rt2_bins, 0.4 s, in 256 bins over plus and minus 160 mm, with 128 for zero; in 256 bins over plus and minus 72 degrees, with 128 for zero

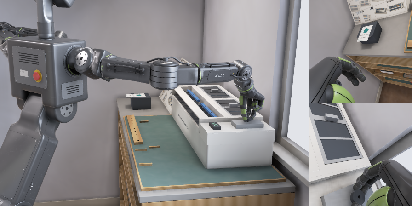R 418 -678 199, -1 -1 -100, 100 -9 -1, 19, tips 14 30 124, 24 63 125, 6 65 125, -10 43 56, -22 42 51. L 410 249 249, 1 1 -100, -100 1 -1, 47, tips 15 -16 125, 24 -78 126, 6 -78 126, -10 -40 66, -21 -39 59. Base. Camera -948 -1238 639, 78 57 -26, 59 -80 1

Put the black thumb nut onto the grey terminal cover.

0 129 128 128 128 128 70 243 129 129 128 128 128 128 128 127 128 128 128 128 128 128 128 128 128 128 128 128 128 129 128 128 128 128 128 128 128 128 128 128 128 128 128 128 128 128 128 128
